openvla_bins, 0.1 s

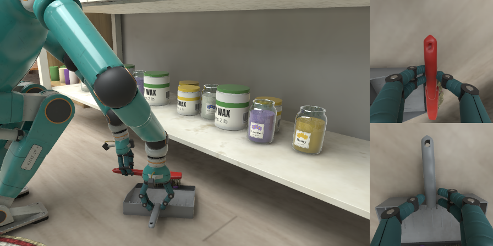R -95 274 964, -3 97 25, -100 -5 6, 25, tips 0 -22 146, 12 21 147, -12 21 147. L -222 191 1168, 15 92 37, 11 -39 92, 16, tips 0 16 145, 12 -17 147, -12 -16 146. Camera 628, 2 -95 -32

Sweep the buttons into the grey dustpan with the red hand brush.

128 128 127 128 128 128 52 128 128 128 128 128 128 128 128 128 127 131 116 123 126 128 2 128 128 128 128 128 128 128 128 128
